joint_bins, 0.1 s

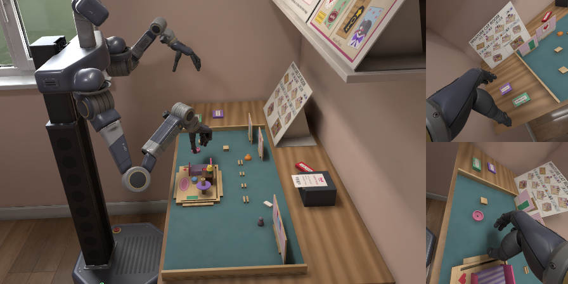R joints 40 38 -69 110 48 -82 -12, 420 -39 887, 0 -1 -100, 51 86 0, 52, tips 15 13 125, 23 80 125, 6 80 126, -10 40 66, -21 39 59. L joints 91 77 -49 119 83 -98 19, 367 368 1091, 0 0 -100, -100 0 0, 96, tips 15 12 123, 21 -106 124, 4 -106 125, -13 -107 122, -28 -104 102. Torso joints 560. Base. Camera 479 -1437 1697, 0 87 -49, 100 -2 -4

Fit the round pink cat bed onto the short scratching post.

116 126 126 125 118 132 138 139 128 128 128 128 128 128 128 128 128 128 128 128 128 128 128 128 128 128 128 128 128 128 255 128 128 128 128 128 128 128 128 128 128 128 128 128 128 128 128 128 128 128
